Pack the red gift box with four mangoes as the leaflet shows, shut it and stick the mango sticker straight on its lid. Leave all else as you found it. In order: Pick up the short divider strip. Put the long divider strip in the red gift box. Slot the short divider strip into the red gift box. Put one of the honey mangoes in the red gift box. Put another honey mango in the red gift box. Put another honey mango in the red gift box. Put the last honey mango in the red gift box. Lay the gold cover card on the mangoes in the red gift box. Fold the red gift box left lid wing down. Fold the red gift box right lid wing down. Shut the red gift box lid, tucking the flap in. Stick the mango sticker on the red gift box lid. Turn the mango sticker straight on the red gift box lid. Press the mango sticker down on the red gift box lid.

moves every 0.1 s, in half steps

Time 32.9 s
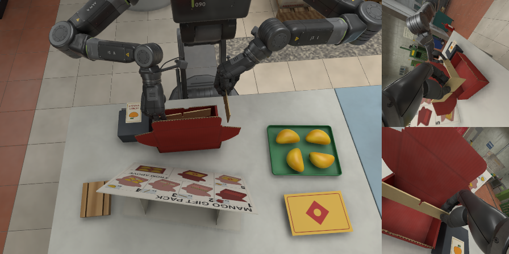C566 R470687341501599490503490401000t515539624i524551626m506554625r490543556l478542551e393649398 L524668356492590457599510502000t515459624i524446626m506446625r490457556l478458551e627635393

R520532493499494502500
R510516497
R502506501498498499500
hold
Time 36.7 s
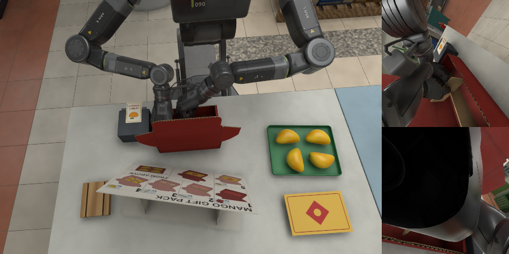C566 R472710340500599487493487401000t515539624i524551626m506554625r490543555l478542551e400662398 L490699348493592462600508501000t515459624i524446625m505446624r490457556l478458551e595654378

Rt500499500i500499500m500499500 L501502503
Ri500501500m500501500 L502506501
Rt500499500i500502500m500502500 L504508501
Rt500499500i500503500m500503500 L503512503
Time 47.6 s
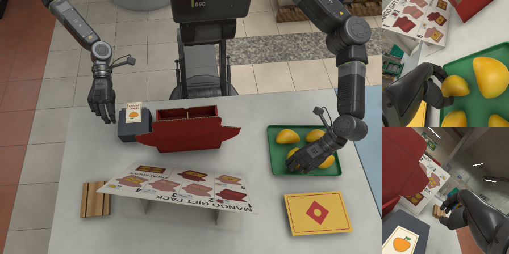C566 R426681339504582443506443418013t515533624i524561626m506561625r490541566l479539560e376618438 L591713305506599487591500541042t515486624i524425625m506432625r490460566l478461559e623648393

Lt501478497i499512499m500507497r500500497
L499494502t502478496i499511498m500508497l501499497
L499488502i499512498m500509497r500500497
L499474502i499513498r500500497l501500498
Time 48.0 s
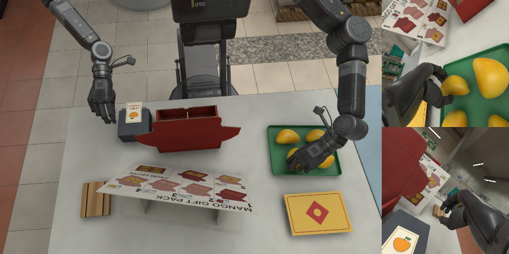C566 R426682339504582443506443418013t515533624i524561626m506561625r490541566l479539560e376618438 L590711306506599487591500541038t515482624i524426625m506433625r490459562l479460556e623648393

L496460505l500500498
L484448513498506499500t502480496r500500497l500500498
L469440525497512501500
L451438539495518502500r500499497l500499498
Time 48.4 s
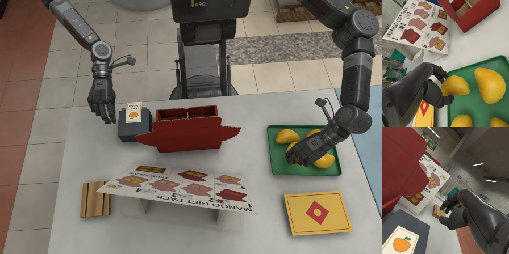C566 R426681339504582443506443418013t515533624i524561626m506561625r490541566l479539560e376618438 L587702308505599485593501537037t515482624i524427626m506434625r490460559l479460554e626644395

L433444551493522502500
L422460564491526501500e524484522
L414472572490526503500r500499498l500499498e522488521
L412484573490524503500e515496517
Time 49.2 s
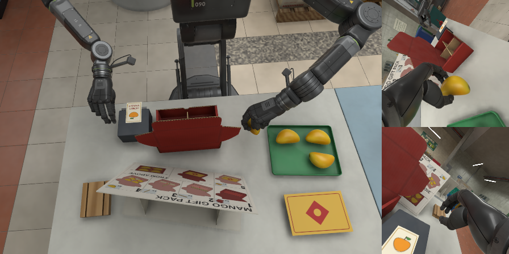C566 R426681340504582443506443418013t515533624i524561626m506561625r490541566l479539560e376618438 L550693335495596472600507503037t515482624i525427626m506434625r490458556l478458551e632642400

L395492545496524509500
L392486531496522509500
L387484521496520509500e445510449
L386484508496520509500e432506442
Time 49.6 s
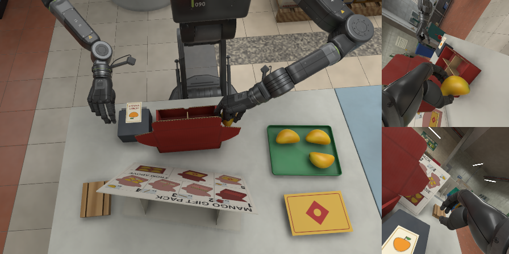C566 R426682340504582443506443418013t515533624i524561626m506561625r490541566l479539560e376618438 L523690342483594471598513485037t515483624i525427626m506434625r490458556l478458551e623646392

L386486495495518507500
L386488484493516506500
L387490476492514503500
L390496468490512503500
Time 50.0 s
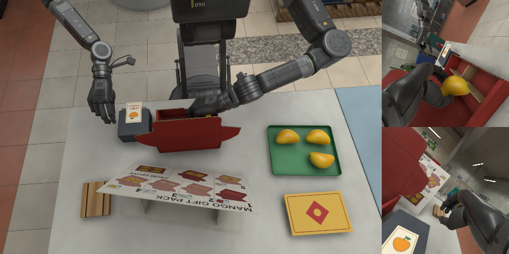C566 R426682339504582443506443418013t515533624i524561626m506560625r490541566l479539560e376618438 L499688338476592469595515473037t515482624i525427626m506434625r490458556l478458551e604648380

L393502465491510501500e397500462
L408508467491506501500e404500472
L429512473494504500500e421502483
L453516482496504500500
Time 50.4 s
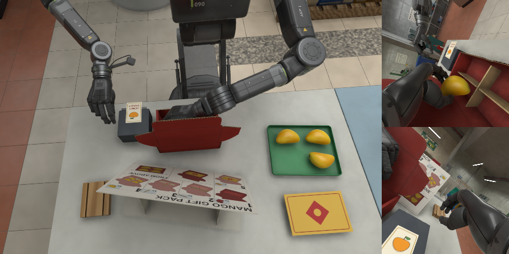C566 R426682339504582443506443418013t515533624i524561626m506561625r490541566l479539560e376618438 L480691331475591466593514467037t515482624i525427626m506434625r490458556l478458551e584648373

L476514491
L493508495497500501500t503480496i498512497m500506498r500499500
L501502498
hold
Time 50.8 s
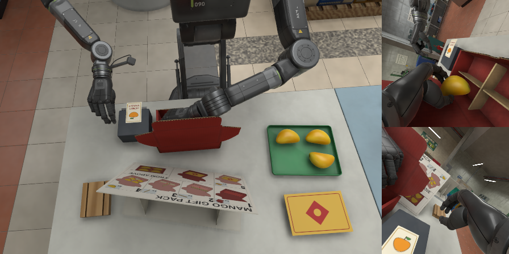C566 R426682339504582443506443418013t515533624i524561626m506561625r490541566l479539560e376618438 L478693330474590465593514467037t516483624i524427625m507434625r490457556l478458551e580650373

L501498503
hold
hold
L502502501497502501500
L502506501497502503500
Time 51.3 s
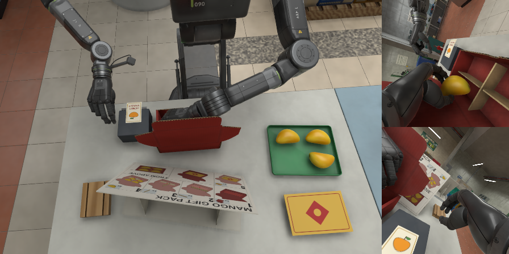C566 R426682339504582443506443418013t515533624i524561626m506561625r490541566l479539560e376618438 L478693330474590464593514466037t516483624i524427625m507434625r490457556l478458551e580650373

L500512500496504505500
L500518500495504507500
L498526499496504505500
L500532500499504504500
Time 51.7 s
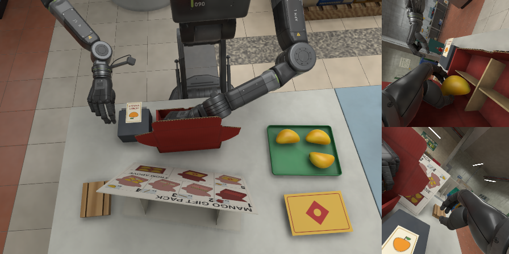C566 R426682339504582443506443418013t515533624i524561626m506561625r490541566l479539560e376618438 L477698329469588463591516463037t516483624i524427625m507434625r490457556l478458551e580654375

L499534502
L502534501
L504532501
L504532501
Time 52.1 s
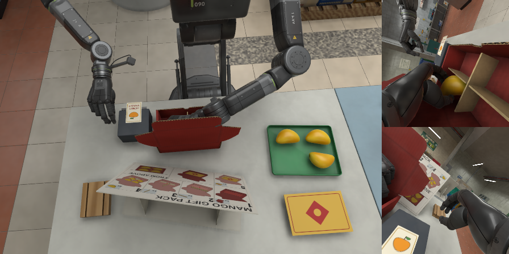C566 R426682339504582443506443418013t515533624i524561626m506561625r490541566l479539560e376618438 L477706330469587463591517462037t516483624i524427625m507434625r490457556l478458551e578659377

L502526501
L501520503
L501512503
L502506501
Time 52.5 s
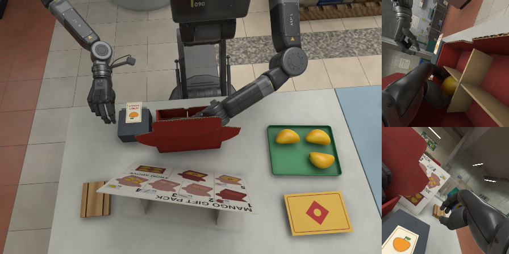C566 R426682339504582443506443418013t515533624i524561626m506561625r490541566l479539560e376618438 L477710330468587463591517462037t516483624i524427625m507434625r490457556l478458551e577662378

L502502501e499496497
hold
hold
hold
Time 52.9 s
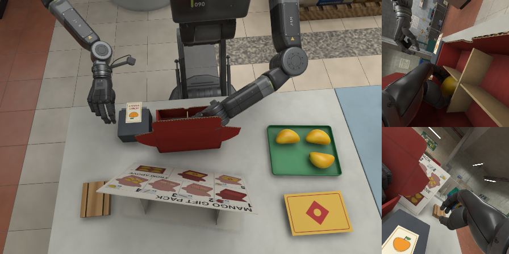C566 R426682339504582443506443418013t515533624i524561626m506560625r490541566l479539560e376618438 L477710330469587463591517462037t516482624i524427625m507434625r490457556l478458551e577662378

Lt501490499i499506499m500503499
Lt500501500i500501500m500501500
Li500499500m500499500
L502500501t500501500i500498500m500498500
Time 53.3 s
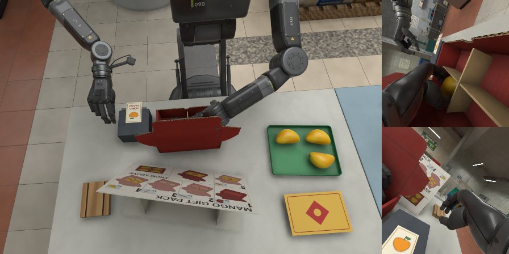C566 R426682339504582443506443418013t515533624i524561626m506561625r490541566l479539560e376618438 L477711330469587463591517462041t515485624i524426626m507433625r490457556l478458551e577662378

Lt500501500i500498500m500497500
Lt500502500i500498500m500497500
Lt501503500i500497500m500496500
Lm500498500
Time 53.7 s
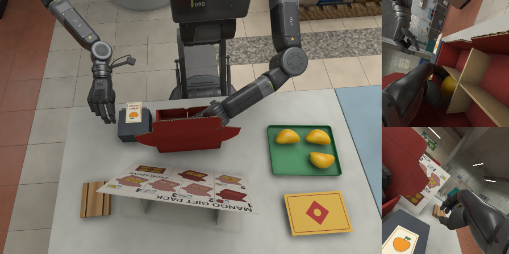C566 R426682339504582443506443418013t515533624i524561626m506561625r490541566l479539560e376618438 L477711330469588463591517462047t516487624i524422626m507428625r490457556l478458551e577662378

Lt500501500i500499500m500497500r500501501l500501501
Lt500499500m500496500r500502502
L502494501t499497500m500495500r500502503l500501501
L502488501l500500501
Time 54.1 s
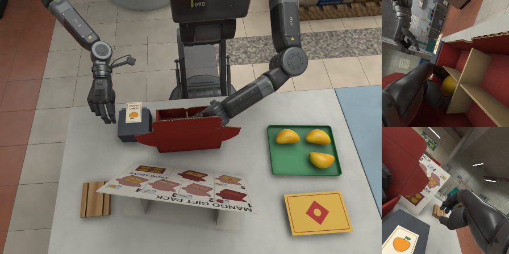C566 R426682339504582443506443418013t515533624i524561626m506560625r490541566l479539560e376618438 L477710330469587463591517462048t515486624i524422626m507424625r490459558l478460552e577662378

L502476501m500498500r500500503l501501502
L502464501r500500502l501501502
L507452505500498500500r500500502l501501502
L517446511502494501500r500500502l501501503
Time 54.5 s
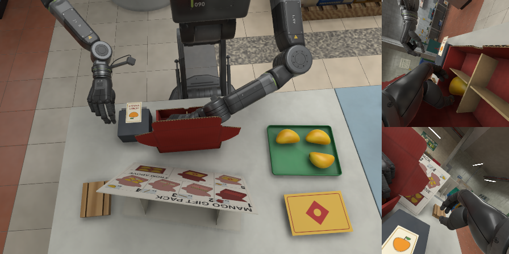C566 R426682339504582443506443418013t515533624i524561626m506561625r490541566l479539560e376618438 L478703330469588463591517463048t515485624i524422626m507423625r490459561l479461554e579659376

L534448517504488501500l501501503
L552456526506482500500r500500502l500500502e568466501
L573468534508474501500r500500502l500500502
L587478540509466499500
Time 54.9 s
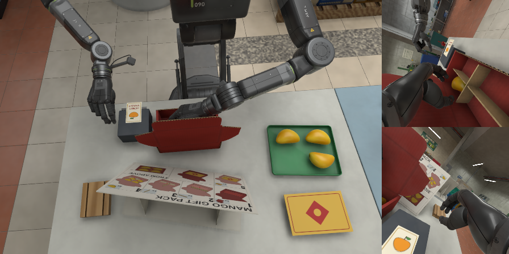C566 R426682339504582443506443418013t515533624i524561626m506561625r490541566l479539560e376618438 L490695336474589462596518478048t515485624i524422626m507423625r490459564l479461557e593652377

L596486539509462499500r500500502l500500502
L602490535509460499500r500500502
L603494527510458497500
L604496519508458497500l500500501
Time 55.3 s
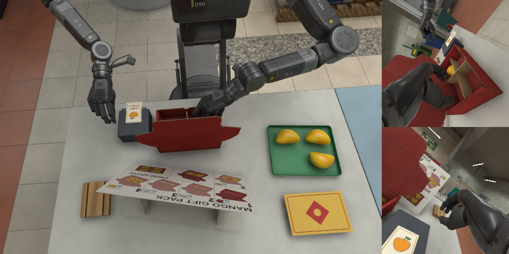C566 R426681340504582443506443418013t515533624i524561626m506561625r490541566l479539560e376618438 L512693343487591462598518508048t515485624i524422626m507422625r490459566l479461559e613651386

L603496510506458496500
L606500504507456494500
L604500497508456495500
L604500491509456493500
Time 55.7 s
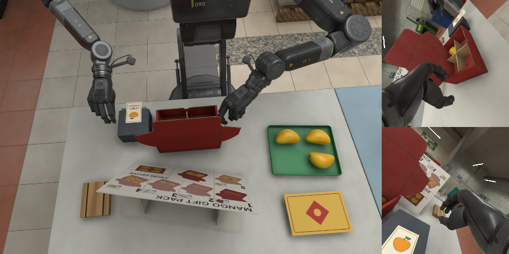C566 R426681340504582443506443418013t515533624i524561626m506561625r490541566l479539560e376618438 L534693343502594465591513539048t515485624i524422626m507422625r490459566l478461560e626651398

L600502485509456493500
L598504478511454494500
L597504475511454494500
L598504473510454491500e522482521
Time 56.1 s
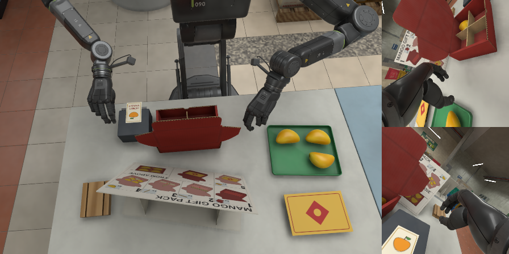C566 R426681340504582443506443418013t515533624i524561626m506561625r490541566l479539560e376618438 L555694339516595475573505568048t515485624i524422626m507422625r490459566l478461560e633649406

L595504475506456490500e519484518
L596504473504456491500e517488517
L595506476501456492500e514494518
L592506478497456490500e511496517
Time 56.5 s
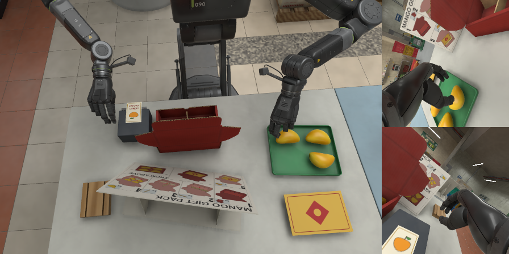C566 R426681340504582443506443418013t515533624i524561626m506561625r490541566l479539560e376618438 L576695335529595485548500588048t515485624i524422626m507422625r490459566l478461560e637647410

L582514482497462490500
L563518488497472492500
L541520492498482495500
L523518496497490497500
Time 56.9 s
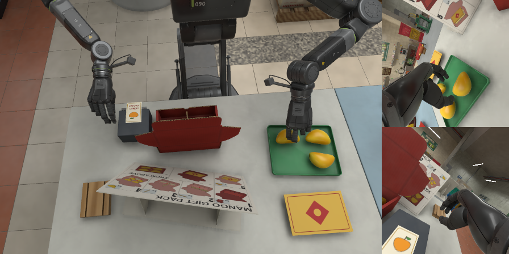C566 R426681340504582443506443418013t515533624i524561626m506560625r490541566l479539560e376618438 L588699332535593489531500595048t515485624i524422626m507422625r490459566l478461560e638647412

L510514497
L503506499
L500500500500500500500
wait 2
L500502500t500502500i500497500m500497500
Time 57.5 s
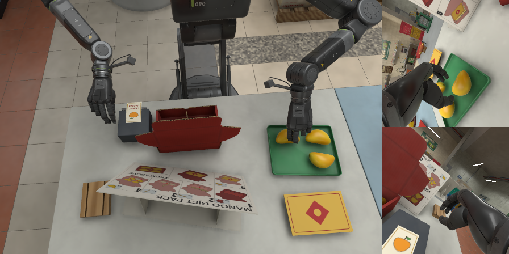C566 R426681340504582443506443418013t515533624i524561626m506560625r490541566l479539560e376618438 L588700332536593489530500595048t515485624i524422626m507422625r490459566l478461560e638648413

L500506500t500508500i500492500m500491500
L503512499t500511500i500489500m500488500
L503516499
L500520500
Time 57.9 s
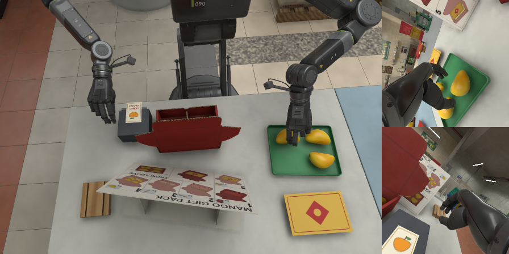C566 R426681340504582443506443418013t515533624i524561626m506561625r490541566l479539560e376618438 L588702332536593489530500595068t515495624i524412626m507411625r490459566l478461560e638649413

L500522500500498500500
L500526500
L500530500
L500530500
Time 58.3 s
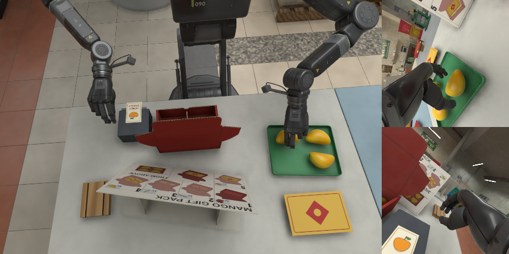C566 R426681340504582443506443418013t515533624i524561626m506561625r490541566l479539560e376618438 L588708332536593489529500596071t515496624i524411626m507410625r490459566l478461560e637652413

L502526501
L502520501
L501512498
hold
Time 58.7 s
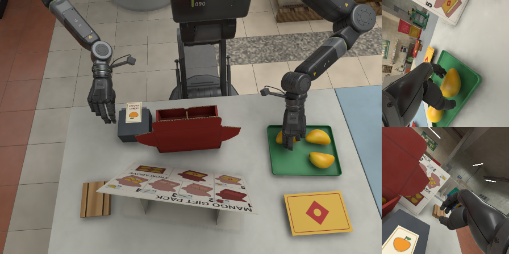C566 R426681340504582443506443418013t515533624i524561626m506561625r490541566l479539560e376618438 L588712332536593489529500596071t515496624i524411626m507410625r490459566l478461560e636654413

hold
hold
Lt500494500i500504500m500505500
hold
Lt500494500i500504500m500505500
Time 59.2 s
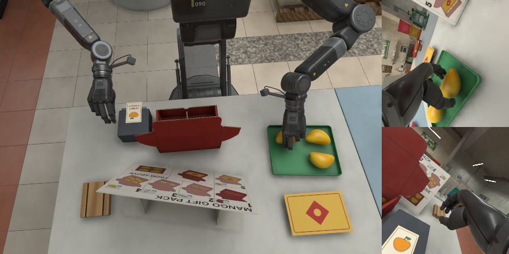C566 R426681340504582443506443418013t515533624i524561626m506560625r490541566l479539560e376618438 L588713332536593489529500596062t515491624i524414626m507414625r490459566l478461560e636654413

Lt500495500i500504500m500505500
Lt500496500i500505500m500505500
Lt500496500i500505500m500505500
Lt500496500i500505500m500505500
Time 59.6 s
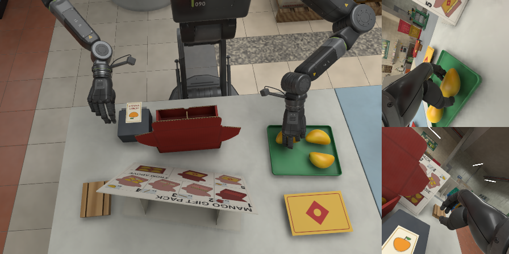C566 R426681340504582443506443418013t515533624i524561626m506561625r490541566l479539560e376618438 L588713332536593489529500596053t515487624i524419626m507420625r490459566l478461560e636654413

Lt500501500i500505500m500505500
Li499500500m500505500
Lm500505500
Lm500505500
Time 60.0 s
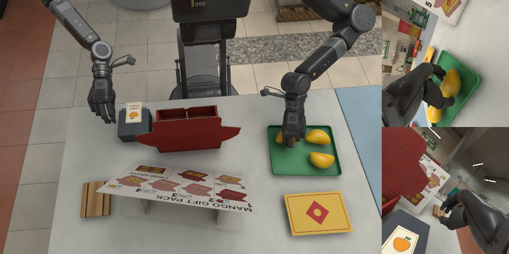C566 R426681340504582443506443418013t515533624i524561626m506561625r490541566l479539560e376618438 L588713332536593489529500596050t515489624i523420626m507427625r490459566l478461560e636654413

Lm500505500
Lt500498500m500501500
Lt500491500i500504500m500503499r500500499l500499499
Lt501483498i500508499m499506497r500500497l501500497
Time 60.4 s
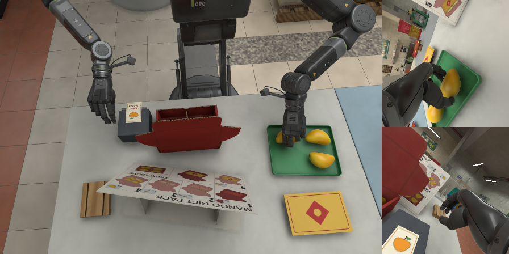C566 R426681340504582443506443418013t515533624i524561626m506560625r490541566l479539560e376618438 L588713332536593489529500596047t515487625i523421626m507428625r490459565l478461559e636654413

Lt501479497i500510499m499510497l501499497
L502496501r500500497
L500488500t502479496i499511498m500512497r499500497l501500498
L497476501i499511498l500500498
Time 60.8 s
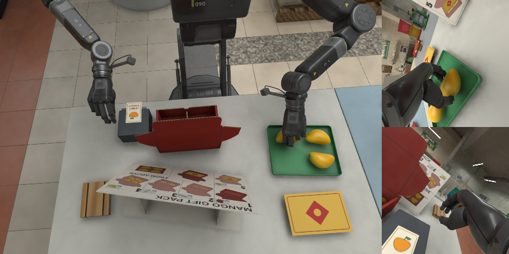C566 R426681340504582443506443418013t515533624i524561626m506561625r490541566l479539560e376618438 L588711332536593489529500596043t515484624i524423625m506430625r490459561l479461556e636653413

L495464502500502500500r500500497l500500498
L481454504501506498500l500500498e502480488
L462452509501510496500r500499497l500499498e495484479
L437454514500514494500e484494468
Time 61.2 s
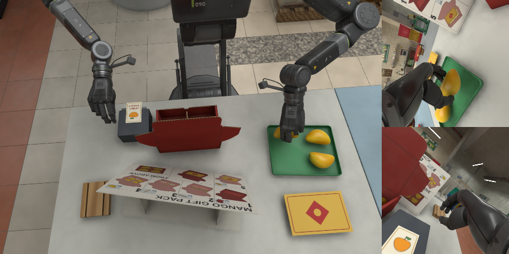C566 R426681340504582443506443418013t515533624i524561626m506561625r490541566l479539560e376618438 L582702333537592487534499594042t516484624i524424625m506430625r490459558l479460553e636650411

L417462522499520491500e471504459
L402468527498524489500t500480497r500499498l500499498e461508451
L397474529498526489500e452514447
L395476528498526489500e443512442
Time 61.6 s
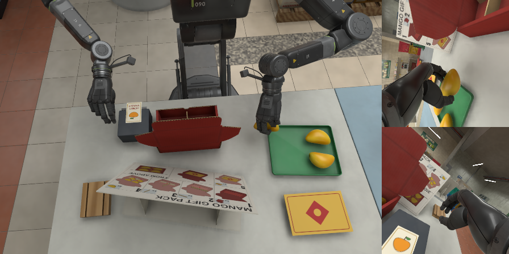C566 R426681340504582443506443418013t515533624i524561626m506561625r490541566l479539560e376618438 L562696338542589479550497587042t515484624i524424625m506431625r490458556l478459551e629652401

L390476529498526489500e436508437
L391476520495526490500
L390478513495526490500
L393480504497526490500
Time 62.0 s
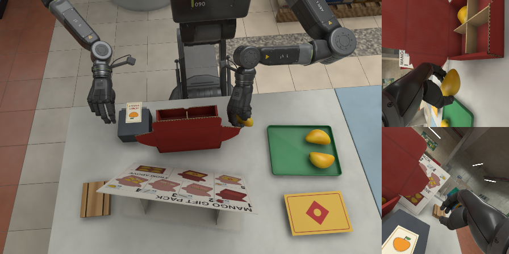C566 R426682340504582443506443418013t515533624i524561626m506561625r490541566l479539560e376618438 L538692342544584469565494576042t515484625i524424625m506431625r490458556l478459551e614654388

L391482493497524490500
L396490481497522490500e406490449
L399498474498522489500
L413504471499520491500
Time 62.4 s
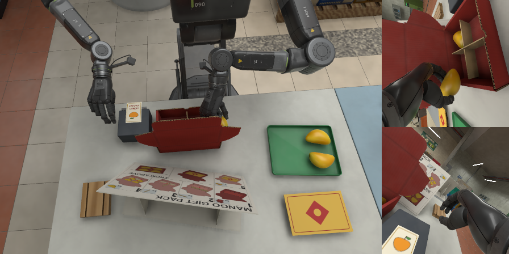C566 R426682340504582443506443418013t515533624i524561626m506560625r490541566l479539560e376618438 L516690337545580460576489564042t515484625i524424625m506430625r490458556l478459551e594653377

L433510474498516493500
L458514482498510495500
L480514490499506497500
L493510497
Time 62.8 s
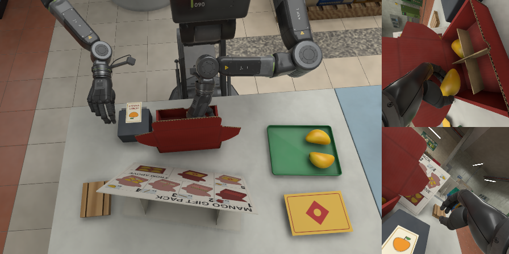C566 R426682339504582443506443418013t515533624i524561626m506561625r490541566l479539560e376618438 L508693333545578457579487559042t515484625i524424625m506430625r490458556l478459551e584653375

hold
hold
hold
L502502501497500501500
L502506501
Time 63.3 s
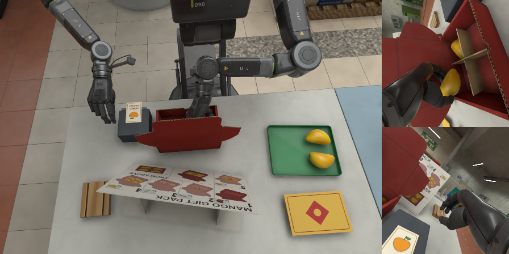C566 R426682339504582443506443418013t515533624i524561626m506560625r490541566l479539560e376618438 L508694333545578456580488559042t515484625i524424625m506430625r490458556l478459551e584653375

L501512503496500500500
L501518503496500500500
L501526503496500500500
L502530501
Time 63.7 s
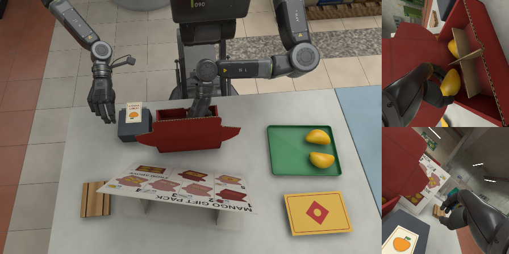C566 R426682340504582443506443418013t515533624i524561626m506561625r490541566l479539560e376618438 L507699333545576454579489560042t515484625i524424625m506430625r490458556l478459551e584656376

L502532501
L500530500
L502530501e496508505
L502528501
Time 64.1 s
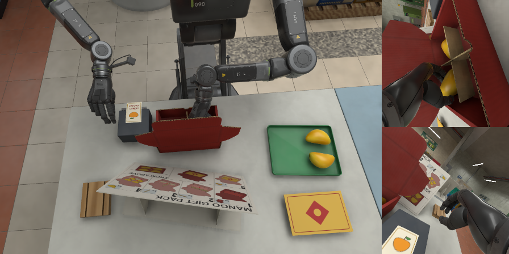C566 R426681339504582443506443418013t515533624i524561626m506561625r490541566l479539560e376618438 L507706333545576454580489560042t515484625i524424625m506430625r490458556l478459551e584659377

L502524501
L502520501
L502512501
L502506501t501479496i499509499r499499500
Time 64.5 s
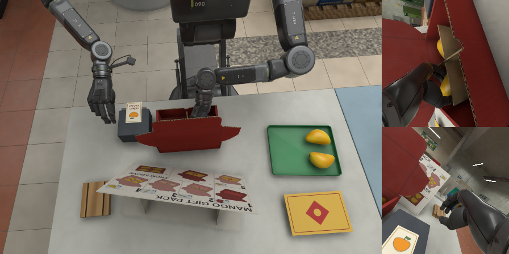C566 R426682339504582443506443418013t515533624i524561626m506561625r490541566l479539560e376618438 L507710333545577454580489560042t515484625i524424625m506430625r490458556l478459551e583661378

hold
hold
hold
L502498501t501490499i499505500m500505499
Lt499500500i500500499m500501500
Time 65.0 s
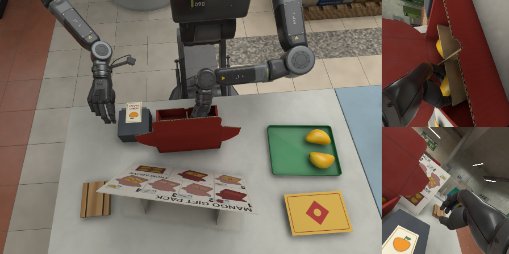C566 R426682340504582443506443418013t515533624i524561626m506561625r490541566l479539560e376618438 L507710333545576454580490560042t515484625i523424625m506430625r489457556l478459551e583661378

Lt500501500i500499500m500499500
Lt500501500i500498500m500498500
Lt500501500m500498500
Lt500502500i500497500m500497500
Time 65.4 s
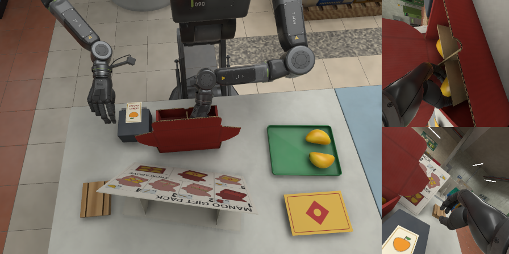C566 R426681340504582443506443418013t515533624i524561626m506560625r490541566l479539560e376618438 L507710333545576454580490560047t515486625i523422625m507428626r489457556l478459551e583661378

Lt500503500i500496500m500492500r500502503l500500502
Lt500502500m500492500r501503504l500501503
Li500499500r500501506l501502506
Lt500499500i500501500r500500504
